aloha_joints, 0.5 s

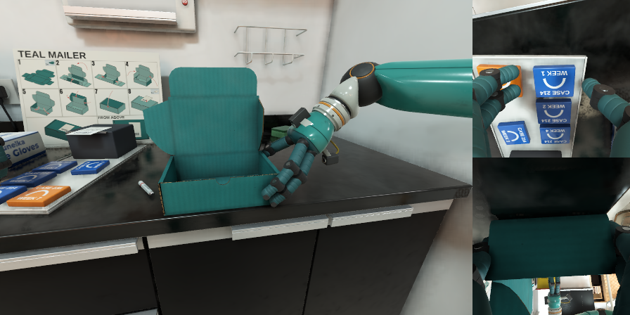R joints 65 48 -48 80 111 -69 -155, 517 -73 28, -9 73 -68, -99 -12 0, 112, tips 0 -66 147, 12 61 148, -12 66 148. L joints 72 83 -60 97 93 -83 -64, 478 387 63, 5 -1 -100, 10 100 -1, 67, tips 0 42 146, 12 -41 147, -12 -41 146. Torso joints 470. Base. Head -3 20. Camera 200 -5 181, 94 -5 -34, -6 -100 0
[1.264, 1.448, -1.051, 1.698, 1.615, -1.452, -1.116, 0.53, 0.000, 0.042, 0.146, 0.012, -0.041, 0.147, -0.012, -0.041, 0.146, 1.129, 0.838, -0.838, 1.404, 1.930, -1.199, -2.704, 0.89, 0.000, -0.066, 0.147, 0.012, 0.061, 0.148, -0.012, 0.066, 0.148, 0.470, 0.000, 0.000, 0.000, -0.058, 0.351]

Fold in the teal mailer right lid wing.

[1.264, 1.446, -1.052, 1.696, 1.615, -1.453, -1.116, 0.53, 0.000, 0.043, 0.146, 0.012, -0.042, 0.146, -0.012, -0.042, 0.147, 1.087, 0.907, -0.850, 1.545, 1.929, -1.146, -2.648, 0.77, 0.000, -0.043, 0.151, 0.012, 0.038, 0.150, -0.012, 0.049, 0.152, 0.471, 0.027, 0.004, 0.000, -0.058, 0.351]
